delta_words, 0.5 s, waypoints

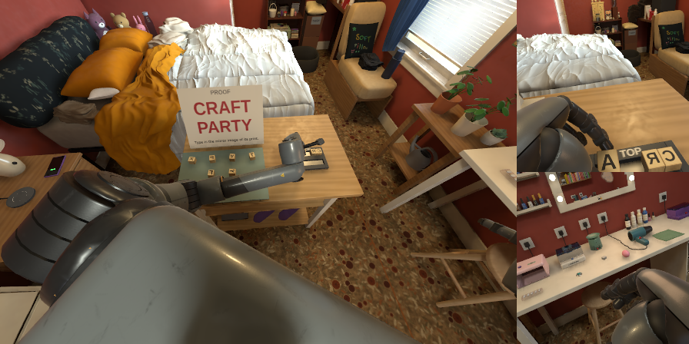R 534 369 70, 39 65 65, 83 6 -55, 96, tips 17 -13 122, 29 106 123, 6 107 125, -18 107 121. L 185 571 477, 49 86 15, 25 2 -97, 11, tips 16 -27 123, 25 -65 125, 6 -45 63, -14 -42 56. Base. Head 27 58. Camera 1449, 0 84 54, 100 0 0

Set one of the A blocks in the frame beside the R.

R left 1 L right 34 down 20 away 24 tipaway 1 ccw 2 close 11t502489498i499510497m500500500r500500500 B500500500
